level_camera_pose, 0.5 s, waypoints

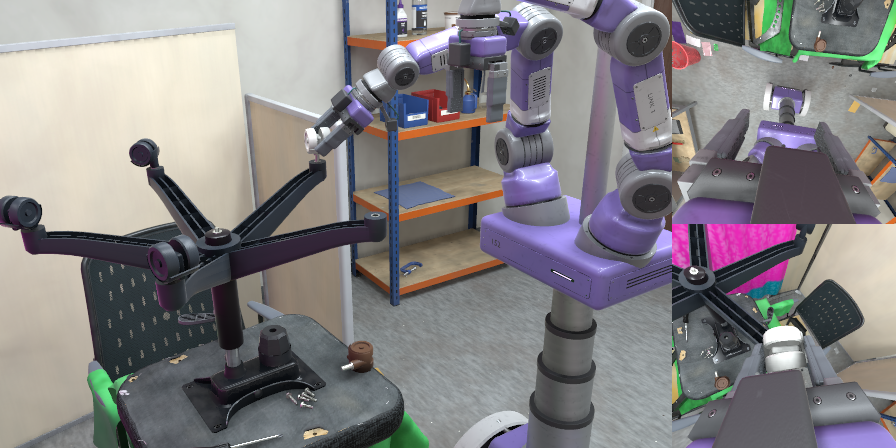R -50 320 1285, -75 66 6, -24 -35 90, 55. L 229 223 1063, 0 100 0, -47 0 88, 94. Camera 860, -2 37 93, 100 4 0
R488580571425566506476465590055 L557556516500600500453500588094

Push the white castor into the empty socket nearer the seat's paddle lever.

R487584571425566506476465590045
